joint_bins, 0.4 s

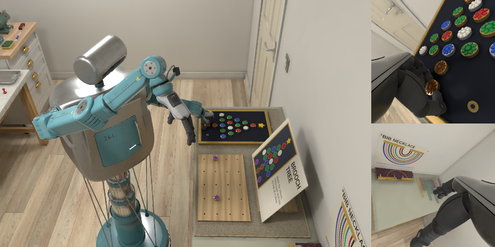R joints 122 -15 -54 38 55 -106 46, 505 56 621, 0 0 -100, 100 0 0, 96, tips 15 -12 123, 21 106 124, 4 106 125. L joints -44 8 47 115 0 -73 76, 32 584 21, 0 0 -100, 27 -96 0, 15, tips 17 -26 107, 17 -66 108, 7 -44 67. Torso joints 458. Base. Camera 1201 -436 1386, -61 45 -65, 61 79 -3

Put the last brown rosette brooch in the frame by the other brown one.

128 128 128 128 128 128 128 255 128 128 128 128 128 128 128 128 128 128 128 128 128 128 128 128 53 126 131 128 127 124 128 128 128 128 128 128 128 128
